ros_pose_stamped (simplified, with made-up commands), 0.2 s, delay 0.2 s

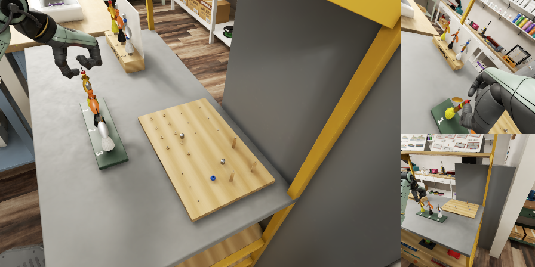R 574 141 150, 2 0 -100, 97 24 2, 10, tips 22 35 129, 24 77 131, 8 53 88, -13 48 78. Base. Camera 408 -553 570, 48 51 -72, 77 -64 6
pose: {position: {x: 0.5741, y: 0.1415, z: 0.1498}, orientation: {x: 0.616, y: 0.787, z: 0.008, w: 0.007}}
gripper: {position: 0.0103}
thumb: {thumb_x: 0.0219, thumb_y: 0.0354, thumb_z: 0.1287}
index: {index_x: 0.0235, index_y: 0.0770, index_z: 0.1309}
middle: {middle_x: 0.0076, middle_y: 0.0526, middle_z: 0.0880}
ring: {ring_x: -0.0133, ring_y: 0.0483, ring_z: 0.0782}
base: {forward: 0.0000, left: 0.0000, turn_left: 0.000}

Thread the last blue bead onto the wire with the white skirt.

pose: {position: {x: 0.5794, y: 0.1235, z: 0.2079}, orientation: {x: 0.640, y: 0.768, z: 0.009, w: 0.008}}
gripper: {position: 0.0100}
thumb: {thumb_x: 0.0219, thumb_y: 0.0358, thumb_z: 0.1287}
index: {index_x: 0.0235, index_y: 0.0769, index_z: 0.1308}
middle: {middle_x: 0.0076, middle_y: 0.0526, middle_z: 0.0900}
ring: {ring_x: -0.0133, ring_y: 0.0483, ring_z: 0.0797}
base: {forward: 0.0001, left: 0.0000, turn_left: 0.000}
